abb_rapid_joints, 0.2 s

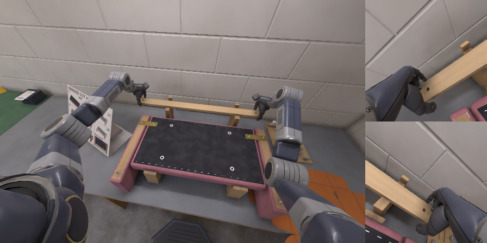R joints 14 57 -4 48 11 -68 -12, 709 -310 204, 0 0 -100, 100 0 0, 41, tips 15 8 125, 15 85 126, 7 43 74, -10 40 66, -21 39 59. L joints 36 73 -70 40 64 -52 1, 717 355 205, 0 0 -100, -100 1 0, 41, tips 15 -8 124, 15 -85 125, 6 -43 74, -10 -40 66, -22 -39 60. Torso joints 701. Base. Camera 113 13 740, 66 10 -75, 16 -99 0
T_ROB_R: MoveAbsJ [14.5,56.5,-4.1,48.0,10.9,-68.2,-11.6], vmax, fine, tool0;
T_ROB_R: g_MoveTo 40.7;
T_ROB_R: Set_thumb [14.8,8.2,124.6];
T_ROB_R: Set_index [15.2,84.7,125.8];
T_ROB_R: Set_middle [6.6,43.1,74.4];
T_ROB_R: Set_ring [-9.6,40.0,65.7];
T_ROB_R: Set_little [-21.1,39.0,59.5];
T_ROB_L: MoveAbsJ [36.1,73.4,-70.2,39.9,63.8,-52.3,0.7], vmax, fine, tool0;
T_ROB_L: g_MoveTo 40.7;
T_ROB_L: Set_thumb [15.0,-8.4,124.1];
T_ROB_L: Set_index [14.8,-85.1,125.5];
T_ROB_L: Set_middle [6.4,-43.1,74.0];
T_ROB_L: Set_ring [-9.7,-40.0,65.8];
T_ROB_L: Set_little [-21.7,-39.5,59.5];
Set_torso [701.0];
Set_base [0.0,0.0,0.0];

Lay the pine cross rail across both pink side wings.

T_ROB_R: MoveAbsJ [14.4,56.6,-4.1,47.9,10.9,-68.2,-11.5], vmax, fine, tool0;
T_ROB_R: g_MoveTo 36.0;
T_ROB_R: Set_thumb [14.8,12.7,124.6];
T_ROB_R: Set_index [15.2,82.1,125.8];
T_ROB_R: Set_middle [6.6,43.2,74.5];
T_ROB_R: Set_ring [-9.7,39.9,65.6];
T_ROB_R: Set_little [-20.9,39.0,59.5];
T_ROB_L: MoveAbsJ [36.1,73.4,-70.2,39.8,63.8,-52.3,0.7], vmax, fine, tool0;
T_ROB_L: g_MoveTo 33.5;
T_ROB_L: Set_thumb [15.0,-14.4,124.1];
T_ROB_L: Set_index [14.8,-80.6,125.5];
T_ROB_L: Set_middle [6.4,-43.2,73.7];
T_ROB_L: Set_ring [-9.8,-39.9,65.8];
T_ROB_L: Set_little [-21.6,-39.5,59.6];
Set_base [-0.1,0.0,0.0];
